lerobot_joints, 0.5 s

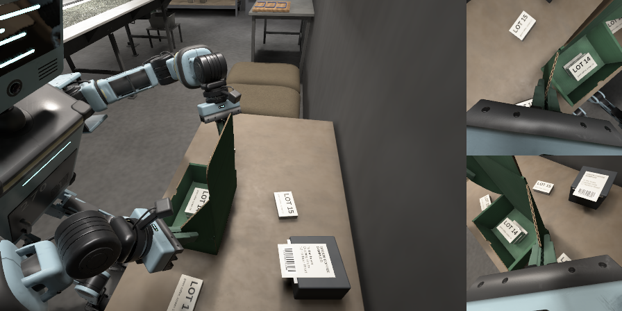R joints 152 43 -111 102 -74 41 4, 617 -116 157, 43 54 -72, 78 -63 0, 2. L joints 136 39 -80 83 99 -85 -6, 630 184 173, 23 -30 -92, -79 -61 0, 2. Torso joints 276. Base. Camera 772 -350 625, -16 72 -68, 98 20 -3
{"right_j1.pos": 152.4, "right_j2.pos": 43.4, "right_j3.pos": -110.6, "right_j4.pos": 101.5, "right_j5.pos": -73.5, "right_j6.pos": 41.2, "right_j7.pos": 3.7, "right_grip.pos": 2, "left_j1.pos": 136.2, "left_j2.pos": 38.6, "left_j3.pos": -80.3, "left_j4.pos": 83.0, "left_j5.pos": 99.2, "left_j6.pos": -85.2, "left_j7.pos": -5.7, "left_grip.pos": 2, "t1.pos": 276.0, "forward.pos": 0.0, "left.pos": 0.0, "turn_left.pos": 0.0}

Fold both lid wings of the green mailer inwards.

{"right_j1.pos": 152.3, "right_j2.pos": 39.5, "right_j3.pos": -106.6, "right_j4.pos": 111.1, "right_j5.pos": -102.3, "right_j6.pos": 51.7, "right_j7.pos": 50.6, "right_grip.pos": 3, "left_j1.pos": 139.2, "left_j2.pos": 38.3, "left_j3.pos": -83.6, "left_j4.pos": 91.4, "left_j5.pos": 92.4, "left_j6.pos": -84.3, "left_j7.pos": 24.3, "left_grip.pos": 3, "t1.pos": 275.3, "forward.pos": 0.0, "left.pos": -0.1, "turn_left.pos": 0.0}
